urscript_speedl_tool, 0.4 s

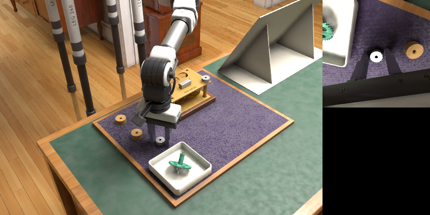R -30 669 689, 0 100 0, -93 0 36, 36. Base. Camera 697, -3 63 78, 100 4 0

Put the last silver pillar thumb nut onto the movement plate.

speedl(in_tool([0.000, 0.000, 0.000, 0.00, 0.00, 0.00]), a=5)
rq_move(255)
set_base([0.000, 0.000, 0.000])
